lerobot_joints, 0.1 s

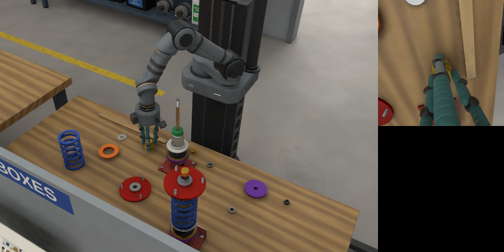R joints -63 97 44 107 -8 33 18, 439 -68 25, 1 -1 -100, -87 -50 0, 41. Torso joints 667. Base. Camera 1411 663 1159, -67 -37 -65, -50 87 2
{"j1.pos": -62.5, "j2.pos": 96.6, "j3.pos": 43.8, "j4.pos": 107.4, "j5.pos": -8.3, "j6.pos": 32.7, "j7.pos": 17.8, "grip.pos": 32, "t1.pos": 667.4, "forward.pos": 0.0, "left.pos": 0.0, "turn_left.pos": 0.0}

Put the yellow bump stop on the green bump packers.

{"j1.pos": -62.3, "j2.pos": 96.5, "j3.pos": 43.2, "j4.pos": 107.5, "j5.pos": -8.4, "j6.pos": 33.4, "j7.pos": 17.3, "grip.pos": 29, "t1.pos": 667.2, "forward.pos": 0.0, "left.pos": 0.0, "turn_left.pos": 0.0}
